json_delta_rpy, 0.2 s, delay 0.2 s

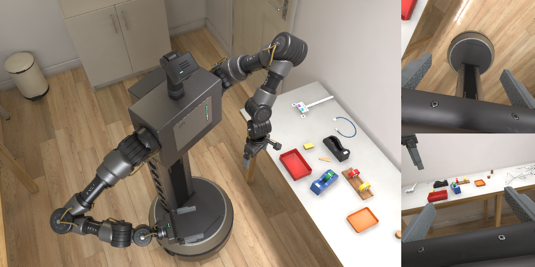R 378 -259 1107, 53 84 -7, 85 -52 10, 110. L 368 117 1121, 0 0 -100, 0 -100 0, 110. Base. Camera 815 -599 2415, -44 40 -80, 73 68 -5

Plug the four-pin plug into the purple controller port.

{"base": {"forward": 38.1, "left": 2.1, "turn_left": 6.5}}
